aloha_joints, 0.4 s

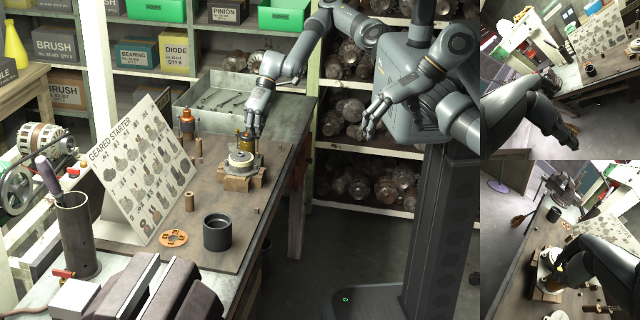R joints 56 91 -70 137 74 -34 14, 476 -150 963, 3 4 -100, 61 79 4, 7, tips 14 36 123, 24 57 124, 6 61 124, -13 42 57. L joints -39 66 100 139 114 -107 23, 248 422 1249, 0 1 -100, -100 0 0, 96, tips 17 13 122, 29 -106 123, 6 -107 125, -18 -107 121. Torso joints 663. Base. Camera 677 1584 1848, -7 -87 -49, -100 8 -1
[-0.688, 1.144, 1.753, 2.431, 1.983, -1.863, 0.403, 1.00, 0.017, 0.013, 0.122, 0.029, -0.106, 0.123, 0.006, -0.107, 0.125, -0.018, -0.107, 0.121, 0.982, 1.584, -1.218, 2.397, 1.284, -0.599, 0.247, 0.07, 0.014, 0.036, 0.123, 0.024, 0.057, 0.124, 0.006, 0.061, 0.124, -0.013, 0.042, 0.057, 0.663, 0.000, 0.000, 0.000]

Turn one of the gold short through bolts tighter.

[-0.688, 1.144, 1.753, 2.431, 1.983, -1.863, 0.403, 1.00, 0.017, 0.013, 0.122, 0.029, -0.106, 0.123, 0.006, -0.107, 0.125, -0.018, -0.107, 0.121, 0.984, 1.583, -1.217, 2.394, 1.288, -0.602, 0.246, 0.15, 0.015, 0.032, 0.123, 0.024, 0.061, 0.124, 0.006, 0.064, 0.124, -0.013, 0.042, 0.057, 0.663, 0.000, 0.000, 0.000]
